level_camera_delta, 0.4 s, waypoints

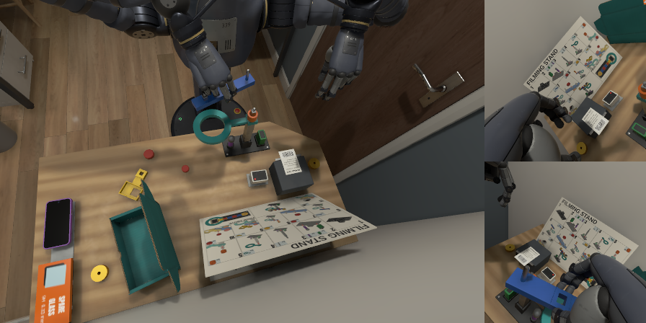R 14 474 385, 25 96 12, 51 -2 -86, 23, tips 14 26 124, 24 64 125, 6 64 126, -10 43 56, -22 42 51. L 271 452 407, 1 100 0, 11 0 99, 43, tips 14 -18 124, 24 -76 126, 6 -76 125, -10 -40 66, -22 -39 59. Base. Camera 784, 11 92 36, 99 -12 0

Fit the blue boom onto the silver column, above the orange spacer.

R578520495499530501485t502526491i498487496m500486494r500499500l500500500 L500500500500500500501t500500500i500500500m500500500r500500500l500500500
